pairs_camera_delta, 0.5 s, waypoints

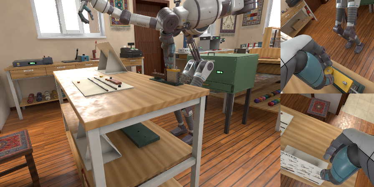R -474 -693 1473, 59 76 27, -71 64 -28, 30, tips 21 33 153, 30 83 154, 6 83 154. L 168 -165 897, 9 95 29, -1 29 -96, 22, tips 22 -37 153, 34 -80 155, 9 -78 154. Camera 1034, -4 -96 -29

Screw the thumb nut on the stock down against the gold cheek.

R: position x=+1 y=-1 z=+0 rotation rx=+0.1 ry=+0.3 rz=+0.3 grip=-1 thumb thumb_x=+0 thumb_y=+0 thumb_z=+0 index index_x=+0 index_y=+0 index_z=+0 middle middle_x=+0 middle_y=-1 middle_z=+0 | L: position x=+3 y=-3 z=-1 rotation rx=-2.6 ry=-52.2 rz=-15.8 grip=+5 thumb thumb_x=+0 thumb_y=+2 thumb_z=+0 index index_x=+0 index_y=-2 index_z=+0 middle middle_x=+0 middle_y=-3 middle_z=+1
